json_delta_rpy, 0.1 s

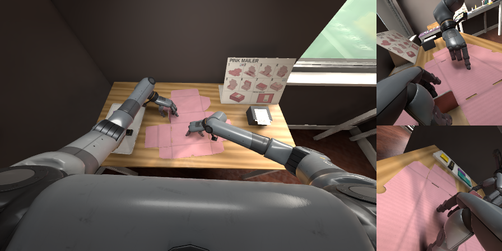R 450 -21 816, 6 2 -100, 10 99 3, 61, tips 16 -8 123, 28 94 127, 6 45 64, -13 42 57. L 562 148 859, -24 -12 -96, -15 99 -8, 58, tips 17 -12 124, 29 -101 125, 6 -74 125, -15 -71 121. Base. Head 3 61. Camera 110 3 1542, 48 2 -88, 4 -100 0

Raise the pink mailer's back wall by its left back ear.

{"right": {"grip": 0.48}, "left": {"position": {"x": -0.3, "y": -0.1, "z": -0.7}, "grip": 0.55, "middle": {"middle_x": 0.0, "middle_y": 2.1, "middle_z": 0.0}, "ring": {"ring_x": 0.1, "ring_y": 1.6, "ring_z": 0.0}}}
